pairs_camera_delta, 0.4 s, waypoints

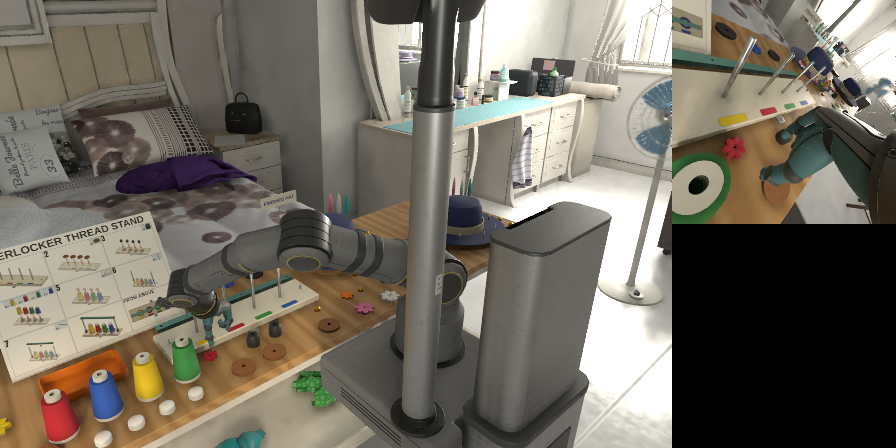R -270 255 1180, -2 91 42, 43 -37 82, 33, tips 12 8 105, 13 70 105, 5 37 62. Base. Camera 784, -2 -91 -40

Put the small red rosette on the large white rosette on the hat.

position x=+1 y=+14 z=+5 rotation rx=+11.7 ry=-9.8 rz=+21.7 grip=+1 thumb thumb_x=+0 thumb_y=+0 thumb_z=+0 index index_x=+0 index_y=+0 index_z=+0 middle middle_x=+0 middle_y=+0 middle_z=-1
